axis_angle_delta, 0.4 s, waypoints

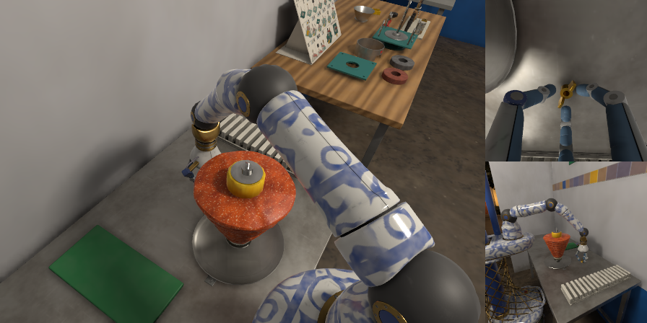R 568 -271 28, 0 1 -100, 88 -48 -1, 38, tips 0 -27 146, 23 14 146, -24 14 146. Base. Camera 182 244 767, 33 -63 -71, -85 -52 7

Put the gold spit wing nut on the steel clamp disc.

position: 0.0 0.0 -1.6; rotation: -0.34 -0.88 -0.33 0.2; gripper: 3.8; thumb: 0.0 0.0 0.0; index: 0.0 0.0 0.0; middle: 0.0 0.0 0.0
base: 0.0 0.0 0.0
